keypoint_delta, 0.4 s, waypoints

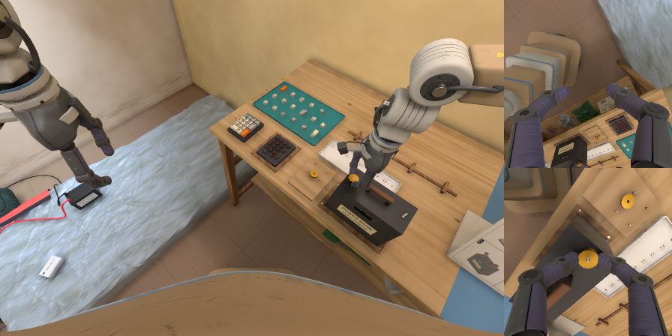R 273 498 287, 0 100 1, 10 -1 100, 21, tips 0 -19 146, 0 19 146. L -261 319 213, 0 100 0, -26 0 97, 47, tips 0 32 146, 0 -32 147. Base. Head 0 57. Camera 643, 0 84 54, 100 0 0

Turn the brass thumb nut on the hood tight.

R499492501534500502466500496t500496500i500503500 L500500500501500496498500504t500500500i500500500 B500501500
